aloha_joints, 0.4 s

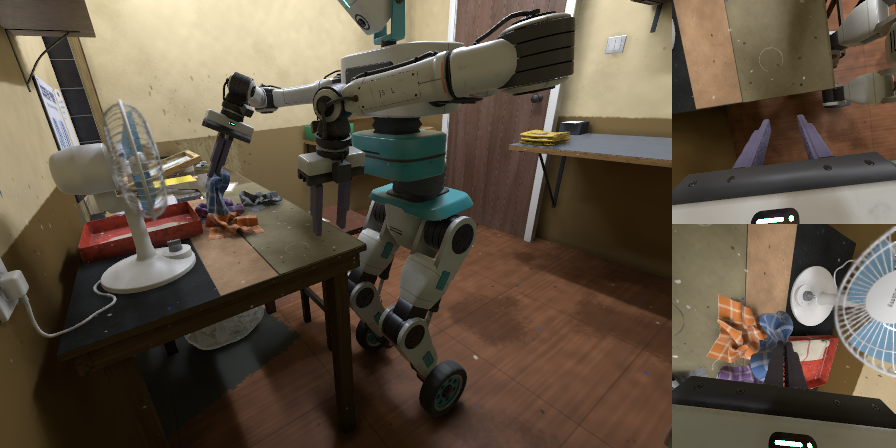R joints 83 51 -78 113 64 -85 -28, 540 -218 939, 47 0 -88, 88 -1 47, 3. L joints 97 55 -103 119 95 -71 -28, 393 176 865, 0 -20 -98, -100 0 0, 50. Torso joints 321. Base. Camera 714 744 1134, -47 -79 -38, -84 53 -6
[1.686, 0.964, -1.804, 2.074, 1.662, -1.237, -0.491, 0.39, 1.451, 0.887, -1.356, 1.974, 1.114, -1.477, -0.497, 0.03, 0.321, 0.000, 0.000, 0.000]

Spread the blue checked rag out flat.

[1.690, 0.964, -1.802, 2.075, 1.666, -1.241, -0.491, 0.39, 1.480, 0.709, -1.382, 2.032, 1.144, -1.599, -0.292, 0.03, 0.319, 0.000, 0.000, 0.000]
